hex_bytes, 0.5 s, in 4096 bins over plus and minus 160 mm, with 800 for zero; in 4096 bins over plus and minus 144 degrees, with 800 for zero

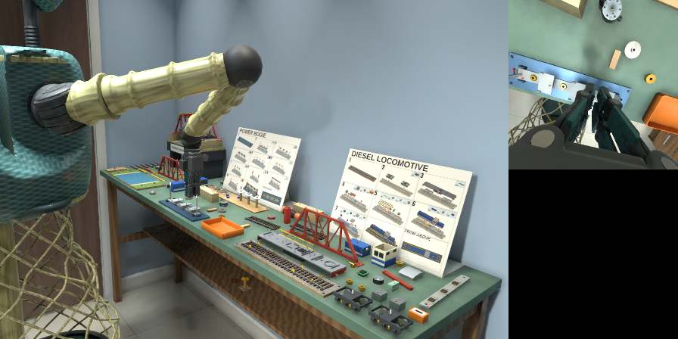R -227 444 1516, 0 100 -1, 62 -1 -78, 8. Base. Camera 529, 1 22 97, 100 -3 0

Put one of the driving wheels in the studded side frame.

7F980495D800800800F18800800800
